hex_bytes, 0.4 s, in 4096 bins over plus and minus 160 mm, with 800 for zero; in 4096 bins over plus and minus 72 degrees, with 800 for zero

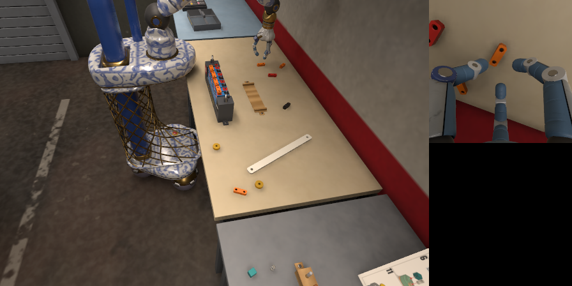R 289 690 1272, 0 100 0, -26 0 97, 40, tips 0 -28 147, 24 14 147, -24 14 147. Base. Camera 1607, 2 75 66, 100 -3 0

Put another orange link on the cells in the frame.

8077ED93A800800800B78800800800800800800800800800800800800
